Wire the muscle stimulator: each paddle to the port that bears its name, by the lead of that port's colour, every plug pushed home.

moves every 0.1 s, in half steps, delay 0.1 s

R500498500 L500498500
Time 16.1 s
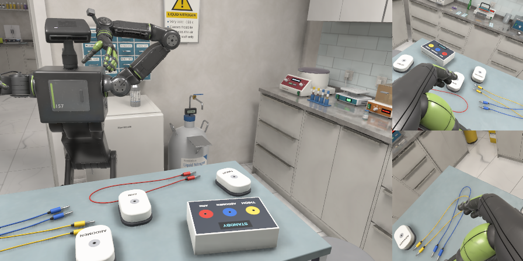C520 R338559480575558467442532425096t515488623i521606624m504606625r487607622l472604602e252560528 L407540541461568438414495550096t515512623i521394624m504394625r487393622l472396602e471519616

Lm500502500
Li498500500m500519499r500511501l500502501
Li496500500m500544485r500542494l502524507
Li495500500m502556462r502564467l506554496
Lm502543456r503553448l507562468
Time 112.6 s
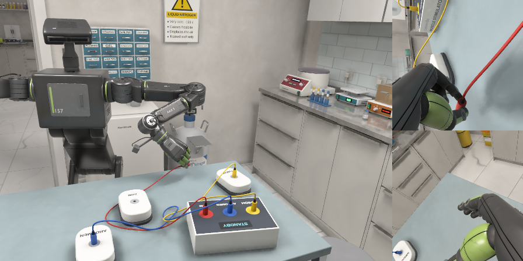C520 R338559463572558462437532429096t515488623i521606624m504606625r487607622l472604602e256560517 L493635523542578546437489577004t515467624i516440625m506456569r490460561l479460555e503575579

L485452470493476527500m500500497r500499498l500499498
L482454467490476524500
L479454462487476524500
L478456457486476523500
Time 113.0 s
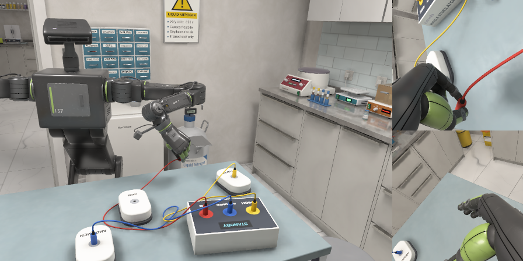C520 R338559463572558462437532429096t515488623i521606624m504606625r487607622l472604602e256560517 L489624516514587547427478564004t515467624i516440625m506456565r490459558l478459553e503574574

L475460455481478521500
L471462453477480520500
L469466452474480517500
L468468450473482515500
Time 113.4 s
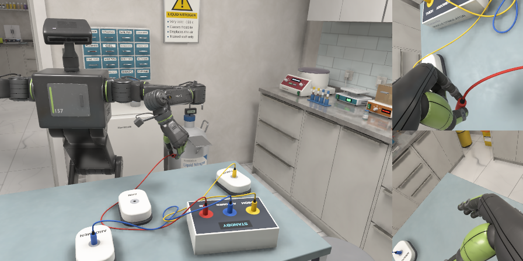C520 R338559463572558462437532429096t515488623i521606624m504606625r487607622l472604602e256560517 L482616505493594534421474556004t515467624i516440625m506456565r490459558l478459553e502573568

L468472450469484514500
L468474450467486512500
L468478450467490512500
L466480449466492511500
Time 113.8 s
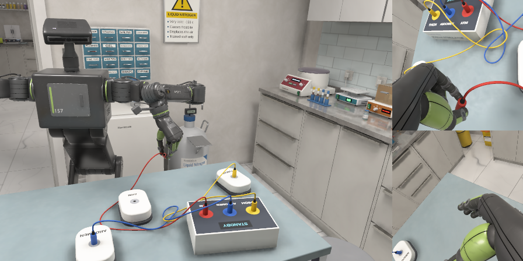C520 R338559463572558462437532429096t515488623i521606624m504606625r487607622l472604602e256560517 L476612494482597514418477552004t515467624i516440625m506456565r490459558l478459553e502572566

L466484452465492510500
L468488453465494510500e497498497
L468490453465496510500e499496499
L466492452463498508500t501493498i501506498r500499499
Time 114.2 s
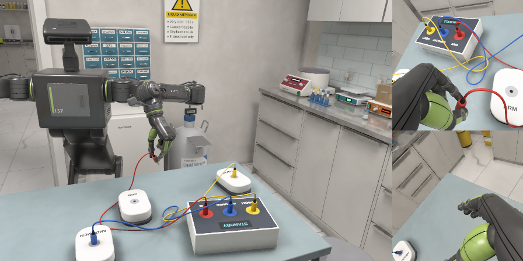C520 R338559463572558462437532429096t515488623i521606624m504606625r487607622l472604602e256560517 L469609482474596488416484552004t515467624i516440625m506456565r490459558l478459553e502572564

L468498453463500508500t502491498i501508498m500500499
L469506455465502507500t502493498i501506498
L472514455465502507500t501492498i501508498r500499499l500500499
L473522459465504507500t501491497i501510497m500500499
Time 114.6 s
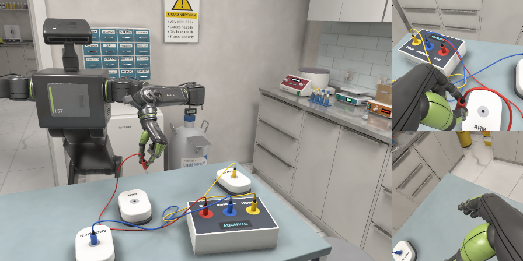C520 R338559463572558462437532429096t515488623i521606624m504606625r487607622l472604602e256560517 L461608470468587463417493555004t515466624i516440625m506456564r490458558l478459553e501573563

L479530470467504507500t501489497i502511497r500499499
L486536483472504505500t501488496i502512496r500499499
L493540493482504504500t501486495i502513495m500499499l501499499
L496540499487502504500t501491497i501509497
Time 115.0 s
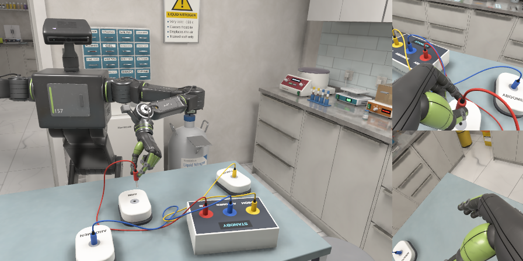C520 R338559463572558462437532429096t515488623i521606624m504606625r487607622l472604602e256560517 L456614462462575445419502559003t515466624i516441625m507456564r490457557l478459552e501577563

L497532500493500501500t501495499i501505499
L499522501m500501501r500500501l500500501
L499510501l500501501
Li501506498m500501502r500501501
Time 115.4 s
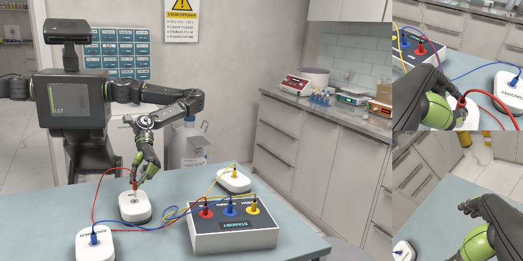C520 R338559463572558462437532429096t515488623i521606624m504606625r487607622l472604602e256560517 L456622462460571442420504559004t515467624i516440626m507455563r490457556l478458551e501579564

L497498503
hold
hold
hold
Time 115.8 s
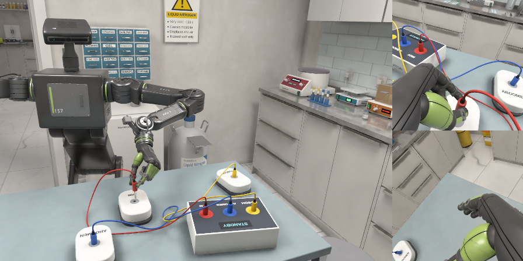C520 R338559463572558462437532429096t515488623i521606624m504606625r487607622l472604602e256560517 L456622462461571442420504559004t515467624i516440626m507456565r490458557l478459552e501579564

hold
L499502501501500504500
L497506500501500507500
L500508500501500507500
